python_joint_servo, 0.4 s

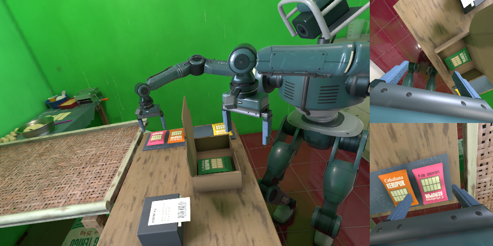R joints -60 123 40 54 117 -81 -58, 497 -564 79, 0 0 -100, 72 -70 0, 99. L joints 116 2 -96 64 -64 97 -118, 487 -32 219, 0 0 -100, 0 -100 0, 110. Torso joints 252. Base. Camera 892 239 531, -53 -71 -46, -73 66 -18
right.servo_j([-1.040, 2.139, 0.700, 0.947, 2.039, -1.422, -1.017])
right.gripper.move(0.099)
left.servo_j([2.028, 0.036, -1.683, 1.110, -1.120, 1.691, -2.066])
left.gripper.move(0.110)
torso.move(0.252)
base.move(0.000, 0.000, 0.000)

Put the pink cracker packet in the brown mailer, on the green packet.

right.servo_j([-1.052, 2.144, 0.629, 0.954, 2.088, -1.352, -1.032])
left.servo_j([2.027, 0.038, -1.684, 1.113, -1.121, 1.689, -2.065])
torso.move(0.253)
